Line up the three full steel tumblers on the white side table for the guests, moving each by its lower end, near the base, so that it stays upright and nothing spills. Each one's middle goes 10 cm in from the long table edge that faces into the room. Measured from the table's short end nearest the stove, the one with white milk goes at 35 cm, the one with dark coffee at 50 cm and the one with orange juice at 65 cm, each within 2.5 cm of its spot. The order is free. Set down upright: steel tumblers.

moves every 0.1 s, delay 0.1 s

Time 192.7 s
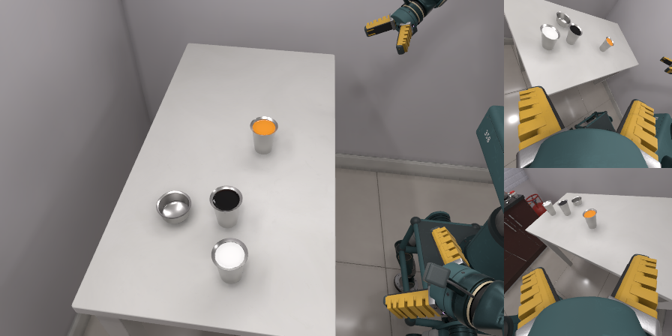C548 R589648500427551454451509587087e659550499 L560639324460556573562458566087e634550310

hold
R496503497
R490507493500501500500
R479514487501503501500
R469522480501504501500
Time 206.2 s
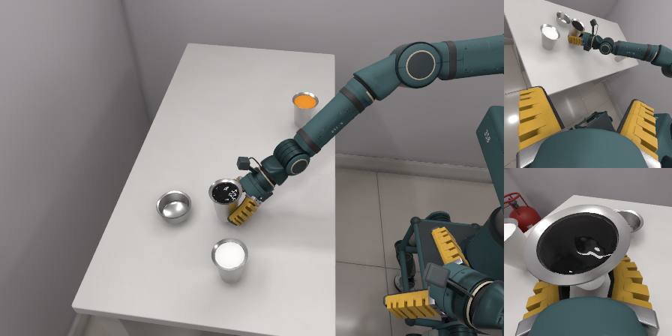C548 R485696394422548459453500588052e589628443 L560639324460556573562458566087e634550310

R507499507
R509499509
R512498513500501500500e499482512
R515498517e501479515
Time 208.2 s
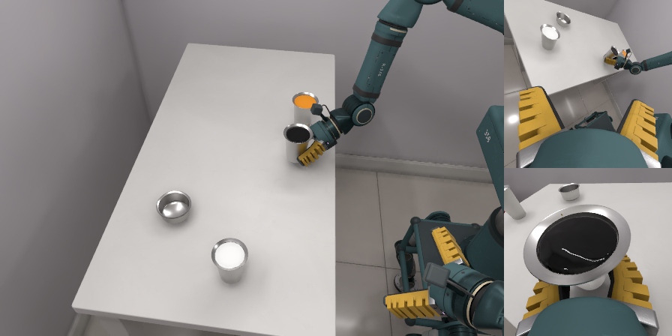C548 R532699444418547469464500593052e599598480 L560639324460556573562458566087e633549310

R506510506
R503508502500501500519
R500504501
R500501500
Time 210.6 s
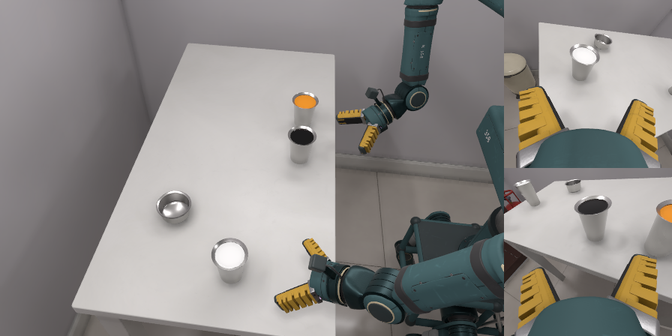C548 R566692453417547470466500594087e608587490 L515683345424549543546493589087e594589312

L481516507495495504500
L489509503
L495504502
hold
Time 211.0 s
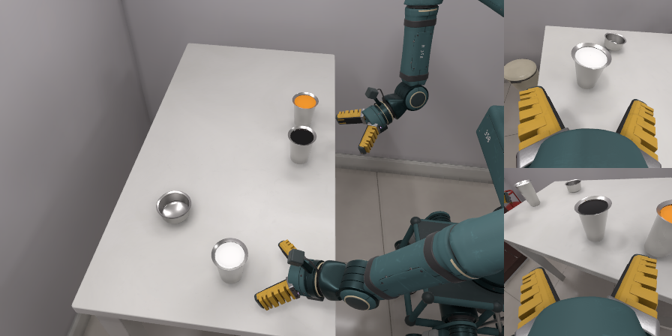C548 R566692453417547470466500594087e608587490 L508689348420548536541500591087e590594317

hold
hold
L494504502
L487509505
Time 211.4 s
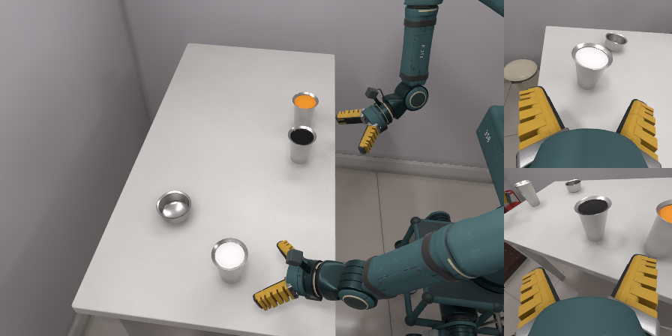C548 R566692453417547470466500594087e608587490 L508690348420548536541500591087e589595318

L477516510
L470522513500499500486
L467524514
L469522513499500500475
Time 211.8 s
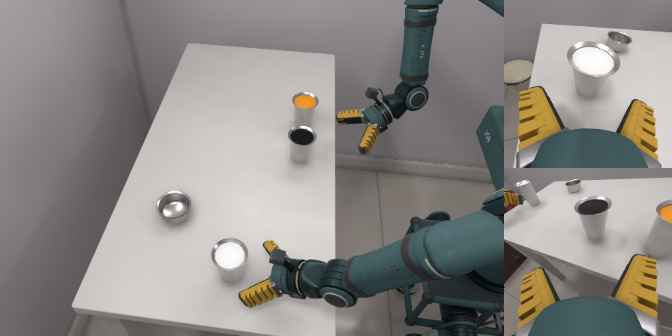C548 R566692453417547470466500594087e608587490 L495699354420548535540499592087e584608323

L477515510
L485508506
L493503502
hold
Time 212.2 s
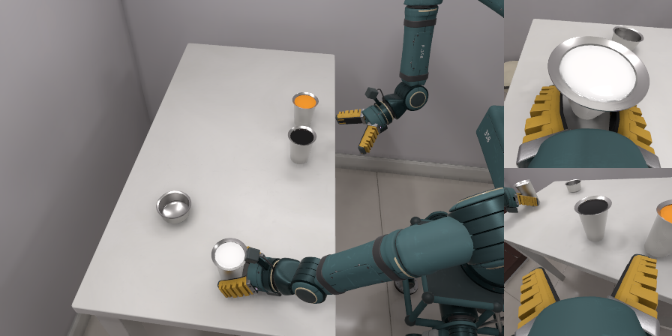C548 R566692453417547470466500594087e608587490 L488703357420548535541500591063e581616327

hold
L500499500500499500492
hold
L499500500
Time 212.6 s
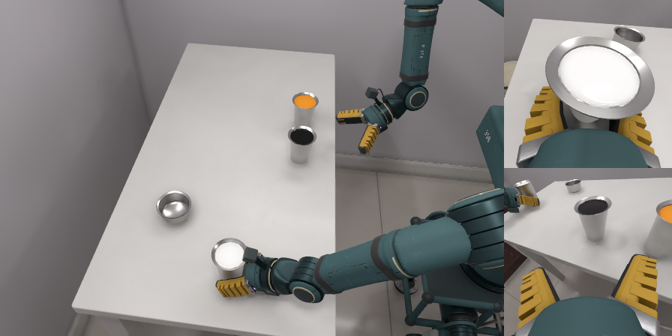C548 R566692453417547470466500594087e608587490 L488703357420548535540500592063e581615327

hold
hold
hold
L500500500500500500482
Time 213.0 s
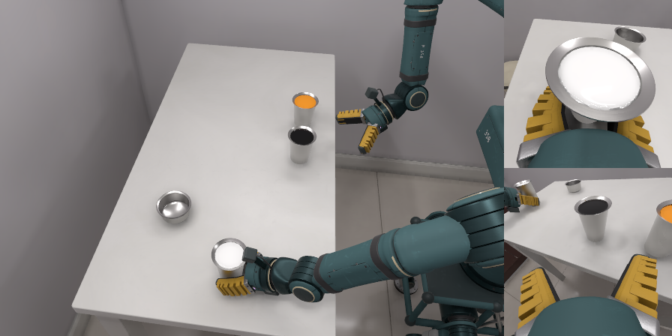C548 R566692453417547470466500594087e608587490 L488703357419548535540500592056e581616327

hold
hold
hold
L500499500
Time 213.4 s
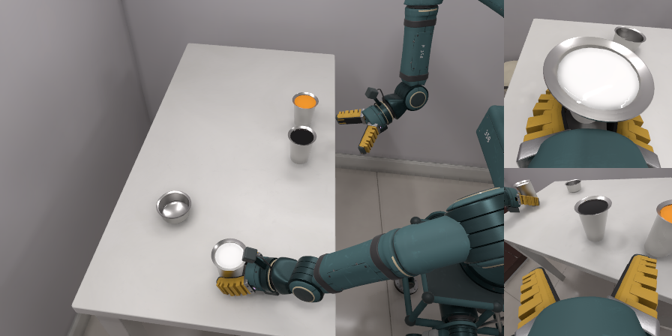C548 R566692453417547470466500594087e608587490 L488703357420548535540500592051e581616327

L500494500
L500488500
L500483500
L501484501
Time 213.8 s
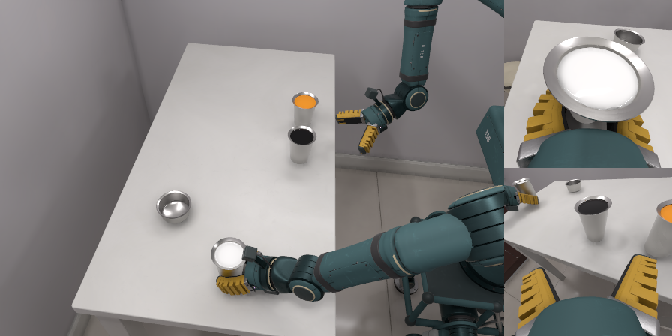C548 R566692453417547470466500594087e608587490 L488700357419548535540500592051e582612327

L500490500
L500496500
hold
hold
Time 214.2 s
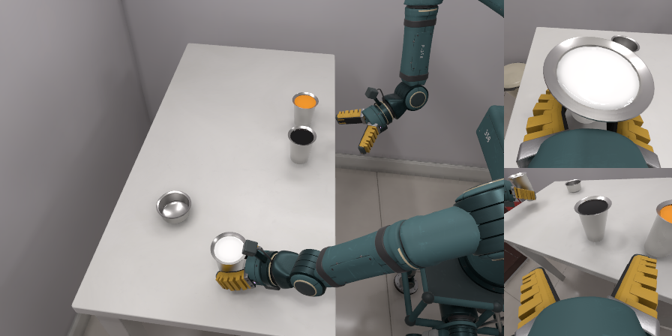C548 R566692453417547470466500594087e608587490 L488697357420548535540500592051e582610327

L502499503501501501500
L505499507501502501500
L508499509500502500500
L509498512
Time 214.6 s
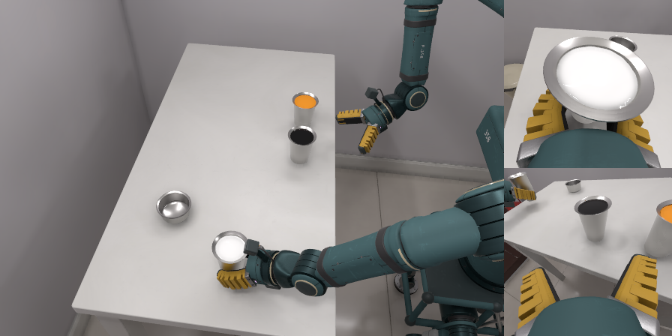C548 R566692453417547470466500594087e608587490 L490697359420547537541500591051e582609327

L512498516500502500500
L516498520500503500500
L519497525500504500500
L522496529500504500500
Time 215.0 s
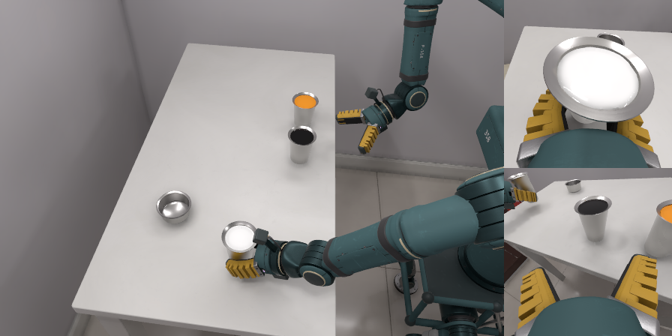C548 R566692453417547470466500594087e608587490 L495696366421547539544500590051e582604330

L525496533500505500500
L527496535500505500500
L527495535500505500500
L528496537500505500500
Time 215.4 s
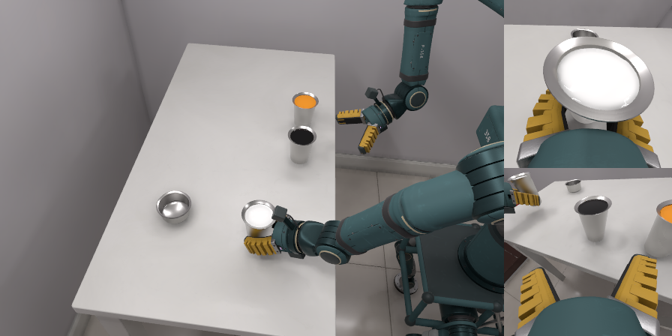C548 R566692453417547470466500594087e608587490 L508694382424547545551500586051e581598337

L528499537500506500500
L527502536500506500500
L526505533500506500500
L524507530500505500500
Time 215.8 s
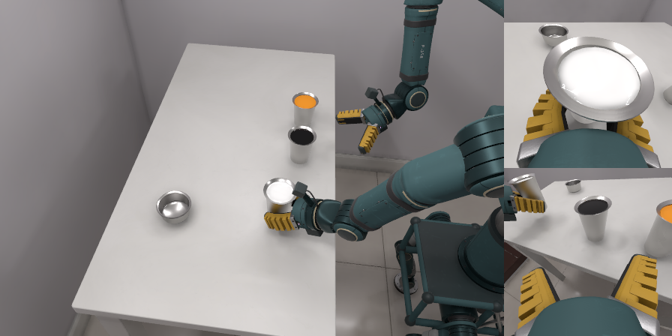C548 R566692453417547470466500594087e608587490 L519694396428547551558500582051e581596345

L520509525500504500500
L516510521500504500500
L513512517500504500500
L510514513e496515505
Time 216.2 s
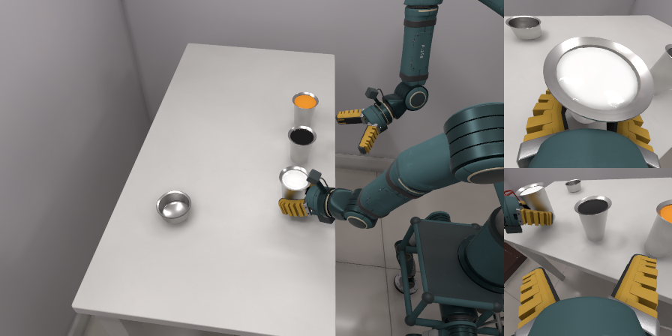C548 R566692453417547470466500594087e608587490 L527698406431548555563501578051e579599351

L505511507501501500500
L502508502500501500518
L501504500
hold
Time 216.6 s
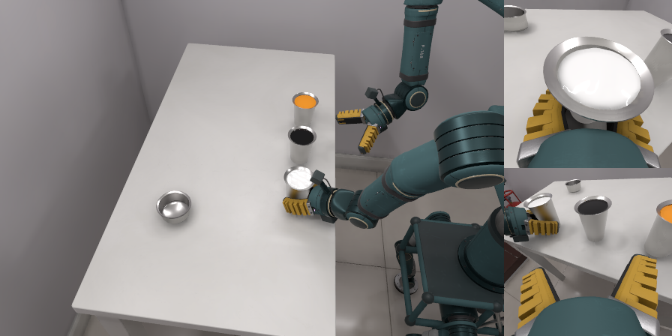C548 R566692453417547470466500594087e608587490 L529703409432547556564501577051e578603351

hold
L500500500
hold
hold
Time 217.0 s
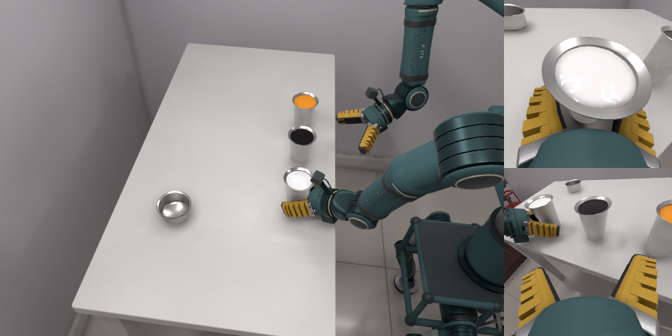C548 R566692453417547470466500594087e608587490 L529703409432547556564501577073e578602351

hold
hold
L504499496500500500514
L510496492
